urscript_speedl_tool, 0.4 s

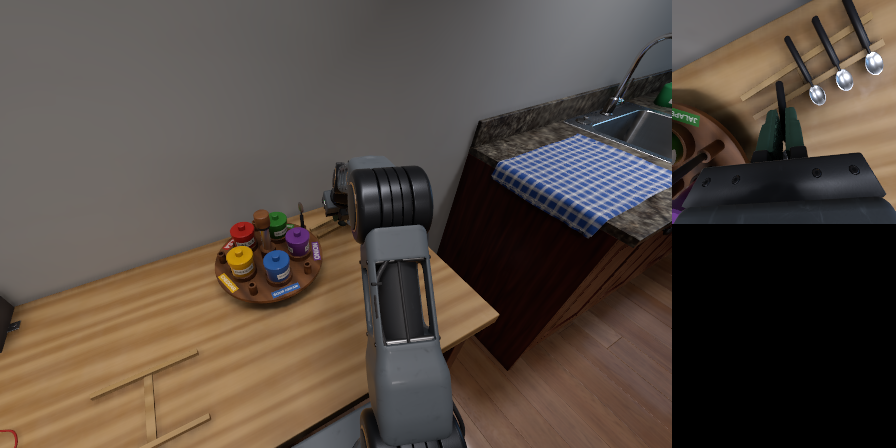R 5 575 698, -14 90 42, 96 1 28, 8. Base. Camera 660, 0 66 75, 100 0 0

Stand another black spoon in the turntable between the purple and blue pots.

speedl(in_tool([-0.090, -0.011, -0.115, -0.32, -0.78, 1.06]), a=5)
rq_move(255)
set_base([0.000, 0.000, 0.000])
